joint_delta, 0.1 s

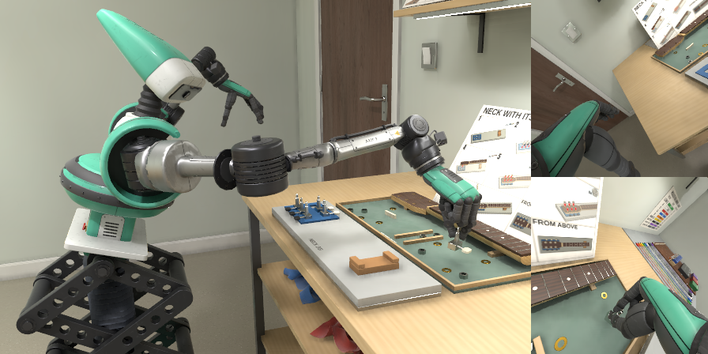R joints 115 55 -93 68 57 -83 74, 682 -477 66, 0 0 -100, 50 -86 0, 0, tips 15 36 124, 17 54 126, 6 44 67, -9 40 60, -21 39 54. L joints 111 75 -46 136 93 -104 58, 403 230 224, 0 0 -100, -100 0 0, 96, tips 15 12 123, 21 -106 124, 4 -106 125, -13 -107 122, -28 -104 102. Torso joints 113. Base. Camera 88 -1277 432, 24 94 -25, 97 -26 -5

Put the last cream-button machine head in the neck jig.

R543510494551512466479501t501505499i500494498m501500498r500500499l500500499 L495503498503498505500500 T502 B500500500
